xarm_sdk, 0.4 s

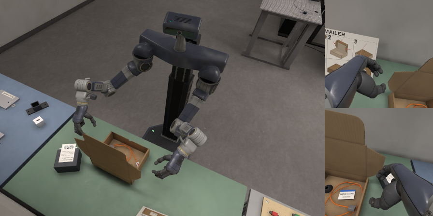R 576 -272 211, 4 45 -89, 99 -16 -4, 58, tips 15 10 124, 24 83 125, 7 83 125, -10 40 66, -21 39 59. L 626 160 261, 26 -72 -64, -94 -34 0, 27, tips 15 -26 124, 24 -68 125, 6 -68 125, -10 -40 66, -22 -39 59. Base. Camera 1011 306 1174, -61 -23 -76, -43 90 7
right.set_servo_cartesian([576.5, -272.4, 211.5, -177.7, -26.6, 79.5])
right.set_gripper_position(514)
right.move_thumb(15.0, 10.0, 124.3)
right.move_index(23.7, 83.0, 125.1)
right.move_middle(6.6, 83.2, 125.0)
right.move_ring(-9.8, 40.3, 65.8)
right.move_little(-20.9, 38.7, 59.2)
left.set_servo_cartesian([626.4, 159.6, 260.6, -179.9, -50.0, -70.1])
left.set_gripper_position(243)
left.move_thumb(15.0, -25.7, 124.2)
left.move_index(23.6, -68.3, 125.4)
left.move_middle(6.2, -67.9, 124.9)
left.move_ring(-9.8, -40.2, 66.2)
left.move_little(-21.5, -39.3, 59.3)
base.move(0.0, 0.0, 0.0)

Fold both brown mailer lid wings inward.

right.set_servo_cartesian([622.2, -347.1, 259.8, -179.5, -49.6, 69.6])
right.set_gripper_position(509)
right.move_thumb(15.1, 9.7, 124.3)
right.move_index(23.6, 83.1, 125.1)
right.move_middle(6.5, 82.5, 125.0)
right.move_ring(-9.9, 40.3, 65.3)
right.move_little(-21.5, 38.8, 58.4)
left.set_servo_cartesian([626.9, 159.4, 260.4, -179.9, -50.0, -70.1])
left.move_thumb(15.1, -25.6, 124.4)
left.move_index(23.3, -68.1, 125.1)
left.move_middle(6.2, -68.0, 125.0)
left.move_ring(-9.8, -40.2, 66.5)
left.move_little(-20.5, -39.4, 59.3)
